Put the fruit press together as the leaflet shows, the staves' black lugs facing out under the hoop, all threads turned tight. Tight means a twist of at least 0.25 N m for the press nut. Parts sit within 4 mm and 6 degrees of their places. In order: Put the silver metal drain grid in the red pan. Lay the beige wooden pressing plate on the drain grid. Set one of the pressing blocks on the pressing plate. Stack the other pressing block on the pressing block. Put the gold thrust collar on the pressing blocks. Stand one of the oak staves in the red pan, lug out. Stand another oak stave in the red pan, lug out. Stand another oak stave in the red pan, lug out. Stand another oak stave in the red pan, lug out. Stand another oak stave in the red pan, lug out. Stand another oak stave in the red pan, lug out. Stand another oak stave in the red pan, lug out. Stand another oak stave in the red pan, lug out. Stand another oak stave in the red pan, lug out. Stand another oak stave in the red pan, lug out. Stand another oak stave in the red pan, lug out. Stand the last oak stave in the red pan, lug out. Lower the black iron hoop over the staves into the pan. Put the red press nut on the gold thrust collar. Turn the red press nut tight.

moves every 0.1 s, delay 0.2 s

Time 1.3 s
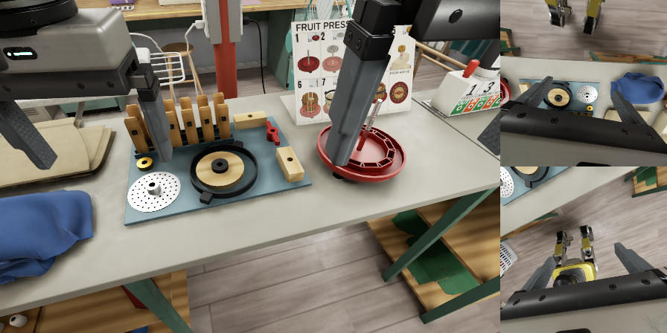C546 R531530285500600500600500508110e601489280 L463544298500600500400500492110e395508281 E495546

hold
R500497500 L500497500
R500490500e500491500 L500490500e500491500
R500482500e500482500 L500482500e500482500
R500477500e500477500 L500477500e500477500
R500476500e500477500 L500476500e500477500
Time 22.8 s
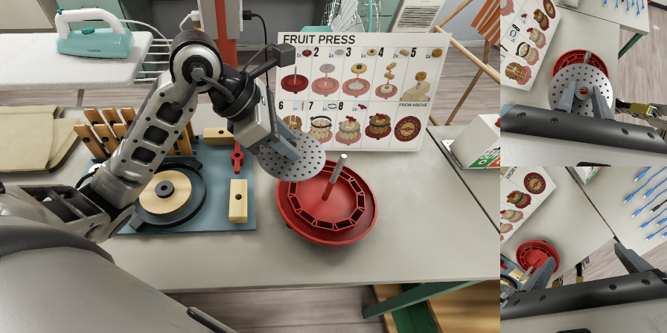C552 R619559320500600500590500456110e613510248 L520579324567574502503500400031e438589300 E526552

L540499501
L547499501e539497508
L545500501e538497505
L537502500
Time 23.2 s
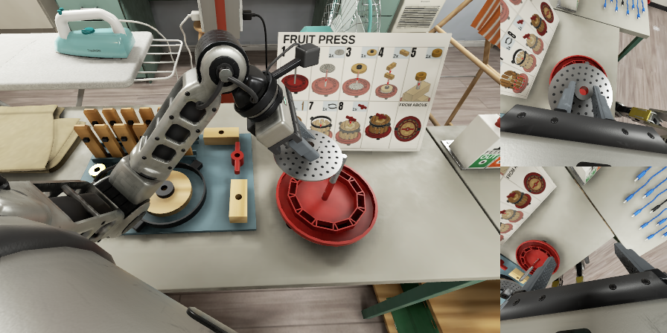C552 R619559320500600500590500456110e613510248 L533580325567575502502500400031e451588303 E526552

L521506500
L507509500
L499514500
L498520500
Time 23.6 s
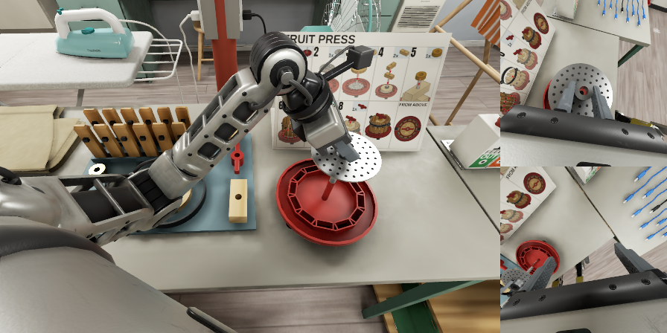C552 R618559320500600500590500456110e613510248 L546581325567574502503500400031e458588304 E526552

L498529500501500502500
L498537499501500503500
L498547498500500505500
L499548496499501505500e490512482
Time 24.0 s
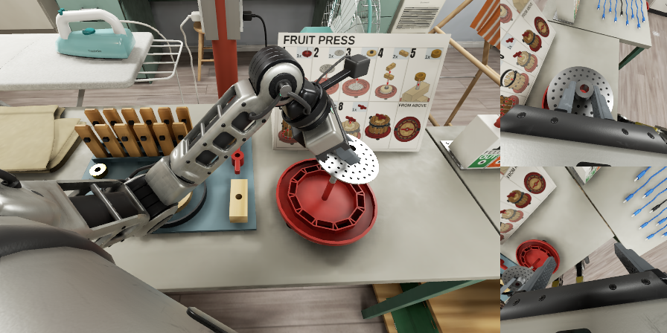C552 R619559320500600500590500456110e613510249 L547583326571570505503505400030e455590302 E526552

L501530497e495508486
L500518497e495505491
L501516497
L501514497
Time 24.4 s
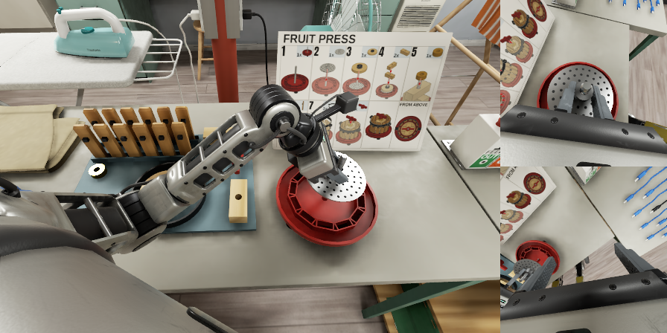C552 R619559320500600500590500456110e613510248 L546599325567574506503505400029e451593295 E526552

L501508496
hold
hold
L501499498497500503500
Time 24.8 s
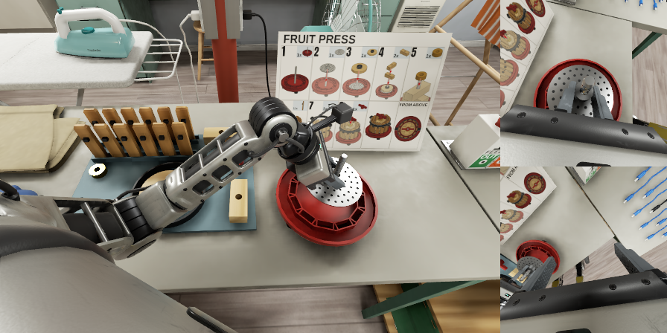C552 R619558320500600500590500456110e613510248 L546602325567574506503505400029e451594295 E526552

L502493499495500504500
L503493500496501503500
L504497500498501502500
L504503500
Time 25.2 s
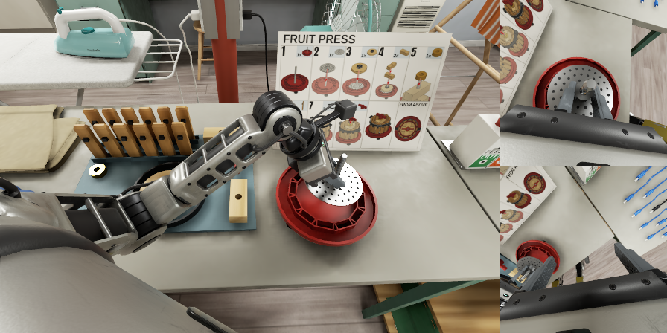C552 R619559320500600500590500456110e613510248 L546601325564577502502501400030e453592297 E526552

L504508500
L504508500
hold
hold
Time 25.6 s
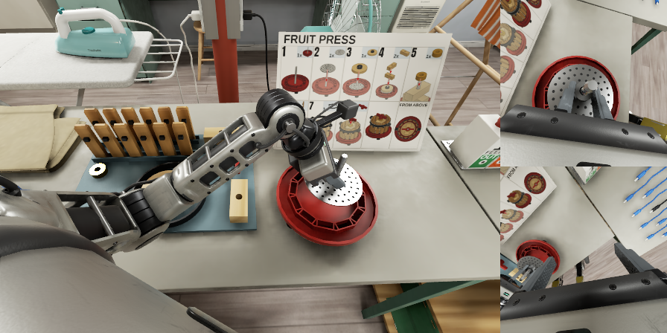C552 R619558320500600500590500456110e613510248 L546603325563578501502500400030e453592297 E526552

hold
L503512500500500498500
L502523500500500497500
L501531500500500497500
L500530499500500496500
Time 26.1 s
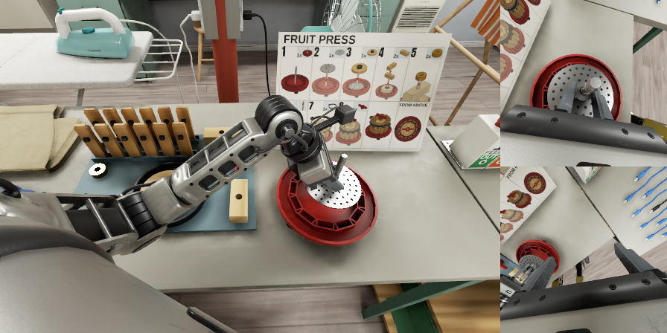C552 R619559320500600500590500456110e613510248 L546608325564577501502500400029e451594295 E526552

L500525499
L499517500500500499516
L499508500
hold
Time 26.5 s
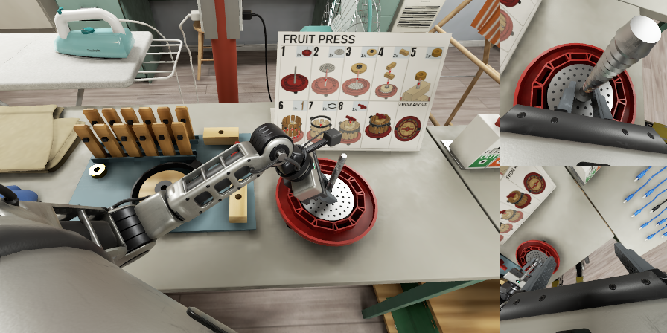C552 R619559320500600500590500456110e613510248 L546618325567574501502500400045e448596291 E526552

hold
L500498500e502501497
L499487501
L495477501
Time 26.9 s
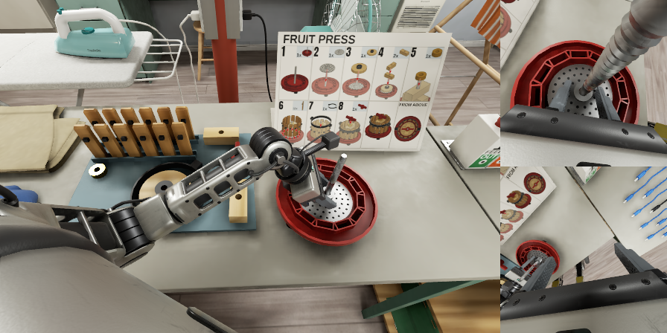C552 R619559320500600500590500456110e613510248 L546619325567574501502500400046e448596290 E526552

L479477502500499501500
L463483502
L452492503500498502500e462497495
L449500504500498502514e458496490
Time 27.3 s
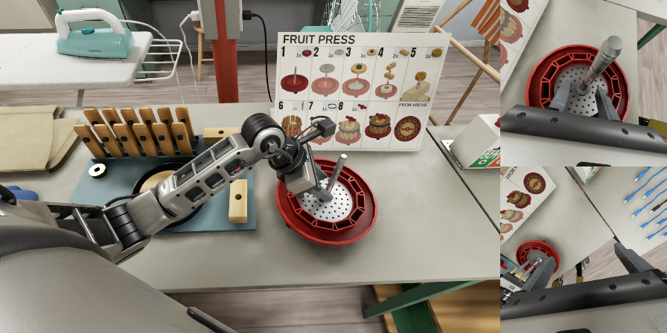C552 R618559320500600500590500456110e613510248 L538610326566575502503500400046e442595292 E526552

L448504504500499502500e456493488
L448504504500499502500e456489488
L448504504500499502500e456486486
L448504503499499502500e457483485
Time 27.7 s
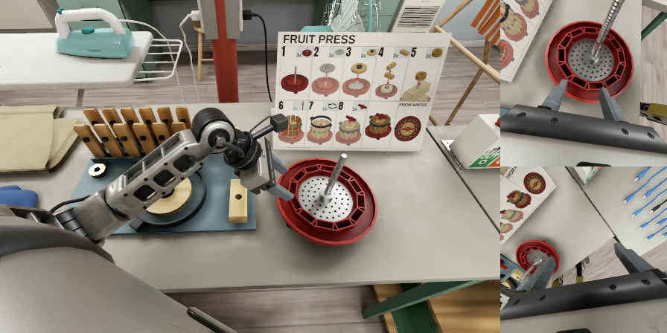C552 R619559320500600500590500456110e613510248 L515611327564577504505500400060e423591287 E526552

L447504503499499502500e459481483
L448504504500498502500
L448504504500498503500
L448504504
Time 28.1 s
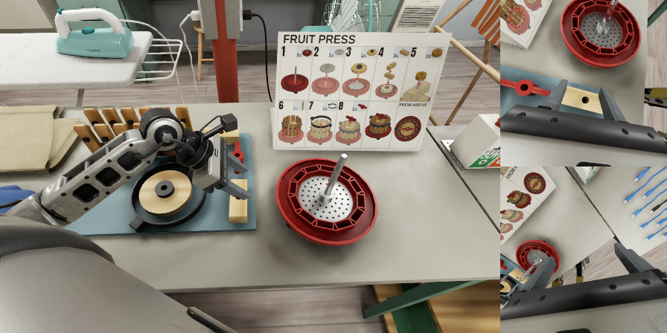C552 R619559320500600500590500456110e613510248 L493612329562578505508500400060e405583280 E526552

L448504504500499502500e474479478
L448504504500498502500e480483476
L448504504500498502500e484485477
L450504503499499502500e488487480
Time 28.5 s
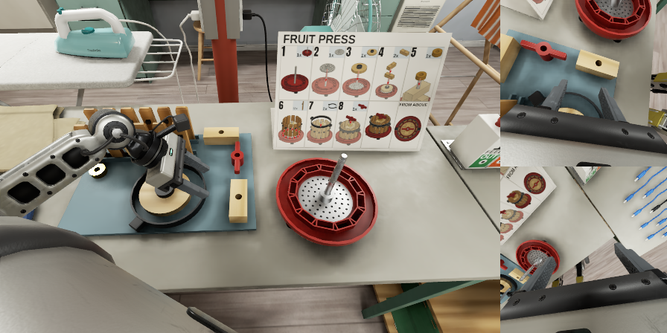C552 R619559320500600500590500456110e613510248 L470614331559580506510500400060e393574271 E526552

L459504503499499502500
L471503502500499502500
L485502501
L495501500
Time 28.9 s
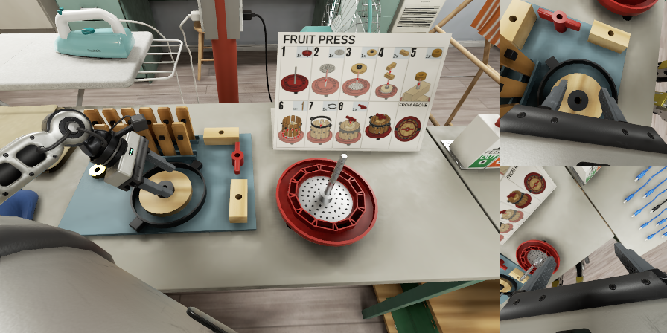C552 R619559320500600500590500456110e613510248 L453615332557582507511500401060e389570264 E526552

hold
hold
L500500500
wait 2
L499507500
L498514501
L498516501499500500500
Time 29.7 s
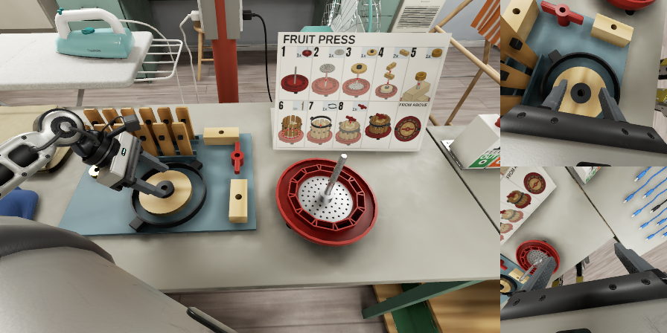C552 R619559320500600500590500456110e613510248 L451616332557582507511500401060e389570263 E526552

L500514500
L500510500
L500506500
hold
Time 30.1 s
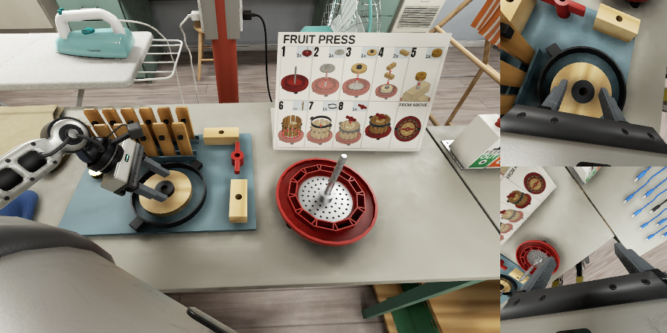C552 R619559320500600500590500456110e613510248 L451622332557582506511499401060e390571263 E526552

hold
L500500500500500500460
L500500500500500500460
L500500500500500500460
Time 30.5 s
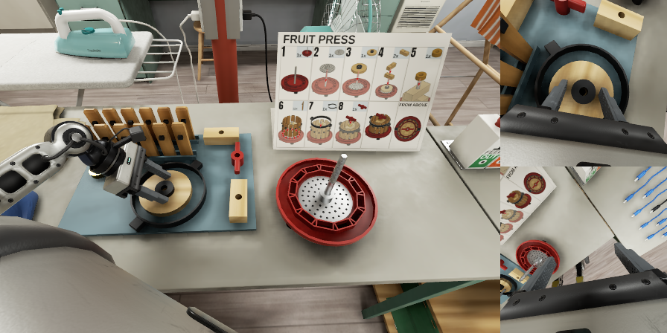C552 R619559320500600500590500456110e613510248 L451623333557582506511500401060e391572263 E526552

L500500500500500500490
L501498500500500500490
L504487499500500500490
L510475499
L526470497500501500500
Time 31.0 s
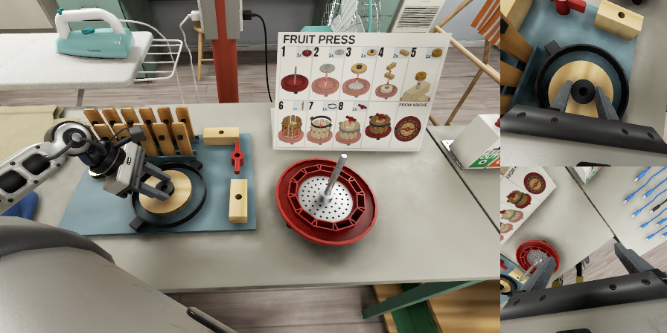C552 R619559320500600500590500456110e613510248 L451622332557582506511499401043e390571263 E526552

L541469495500502500500
L548470495
L549471495501502499500e509503532
L549471494501502499500e513505535
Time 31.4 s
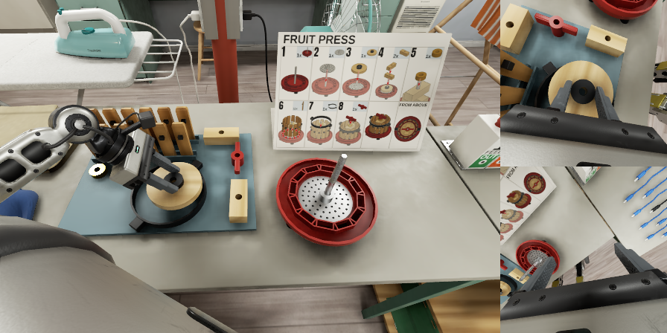C552 R619559320500600500590500456110e613510248 L464610331556582505510499400043e390569272 E526552

L549470494500502499500e518505540
L549471495e525508542
L549471495500502499500e534512542
L549471495500502499500e543514541
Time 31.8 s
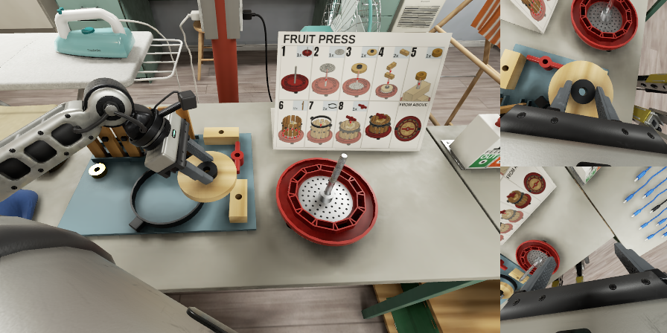C552 R619559320500600500590500456110e613510248 L485598328557582504507500400043e398572288 E526552

L549470495500502499500e550513539
L549470495500502499500
L548472495500502500500
L539476496
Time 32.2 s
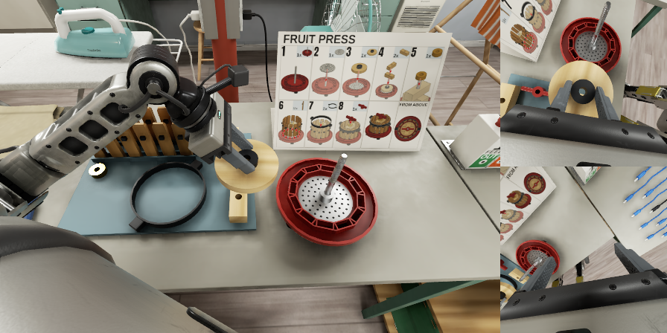C552 R619559320500600500590500456110e613510248 L506586326557582502504500400043e419577305 E526552

L528482497501501499500
L514490499
L505496500
hold
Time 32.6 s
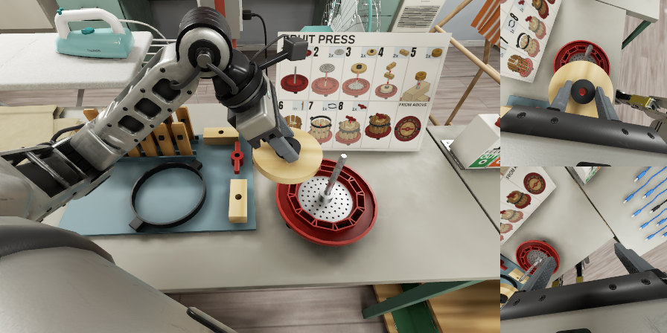C552 R618559320500600500590500456110e613510248 L521577324557582502502500400043e433576314 E526552

hold
hold
L512499500
L526499501
L540499502
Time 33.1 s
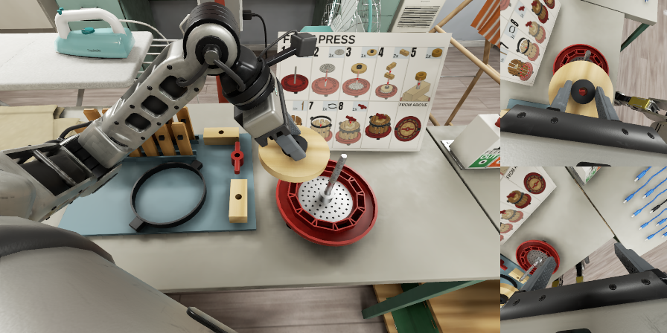C552 R619559320500600500590500456110e613510248 L522577324557582502502500400043e435576314 E526552

L546500501
L544501501e541499503
L535503501
L520506501
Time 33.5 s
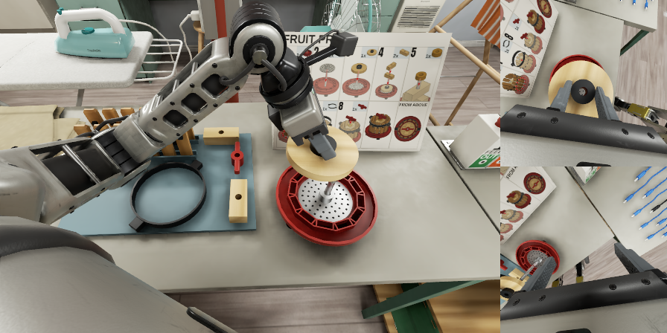C552 R618559320500600500590500456110e613510248 L539577324557582501502500400043e452575317 E526552

L507509500
L500513500
L498520499
L497529498500500502500
